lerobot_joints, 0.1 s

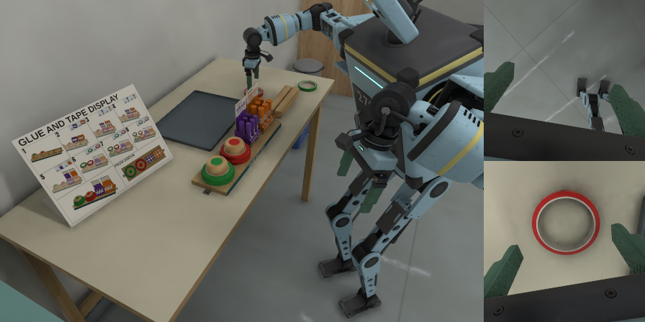R joints 110 101 -101 99 88 -79 33, 307 -627 64, -2 -1 -100, 57 82 -2, 103. L joints 125 73 -77 125 100 -103 -134, 395 341 286, 20 1 -98, -12 -99 -3, 110. Torso joints 453. Base. Camera 779 807 833, -21 -74 -64, -96 29 -3
{"right_j1.pos": 109.7, "right_j2.pos": 101.4, "right_j3.pos": -100.9, "right_j4.pos": 99.4, "right_j5.pos": 87.5, "right_j6.pos": -79.0, "right_j7.pos": 33.0, "right_grip.pos": 94, "left_j1.pos": 125.5, "left_j2.pos": 72.8, "left_j3.pos": -77.1, "left_j4.pos": 124.8, "left_j5.pos": 99.7, "left_j6.pos": -102.7, "left_j7.pos": -133.8, "left_grip.pos": 100, "t1.pos": 453.5, "forward.pos": 0.0, "left.pos": 0.0, "turn_left.pos": 0.0}

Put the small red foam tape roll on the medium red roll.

{"right_j1.pos": 109.0, "right_j2.pos": 101.2, "right_j3.pos": -101.7, "right_j4.pos": 99.4, "right_j5.pos": 87.4, "right_j6.pos": -77.5, "right_j7.pos": 33.2, "right_grip.pos": 94, "left_j1.pos": 125.5, "left_j2.pos": 72.8, "left_j3.pos": -77.1, "left_j4.pos": 124.8, "left_j5.pos": 99.7, "left_j6.pos": -102.7, "left_j7.pos": -133.8, "left_grip.pos": 100, "t1.pos": 453.5, "forward.pos": 0.0, "left.pos": 0.0, "turn_left.pos": 0.0}
